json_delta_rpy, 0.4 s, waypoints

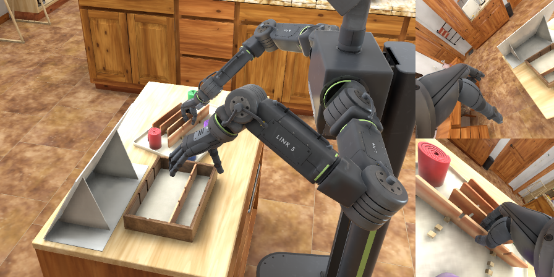R 538 -381 807, 0 0 -100, 90 -44 0, 12, tips 12 21 105, 18 45 106, 3 46 105, -8 34 55, -18 33 50. L 422 400 1192, 0 1 -100, -100 0 0, 81, tips 13 10 103, 18 -89 104, 3 -90 105, -11 -90 102, -24 -88 86. Base. Camera 341 1166 1809, 6 -82 -57, -100 -9 1

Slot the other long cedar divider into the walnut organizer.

{"right": {"position": {"x": 0.0, "y": 0.0, "z": 0.1}, "grip": 0.01, "thumb": {"thumb_x": 0.6, "thumb_y": 13.6, "thumb_z": -0.6}, "index": {"index_x": 0.0, "index_y": 0.4, "index_z": 0.0}, "middle": {"middle_x": -0.3, "middle_y": 0.0, "middle_z": 0.7}, "ring": {"ring_x": 0.0, "ring_y": 0.0, "ring_z": 0.1}, "little": {"little_x": 0.3, "little_y": 0.0, "little_z": -0.6}}, "left": {"position": {"x": 0.2, "y": 0.0, "z": -0.1}}, "base": {"forward": -0.1, "left": 0.0, "turn_left": 0.0}}
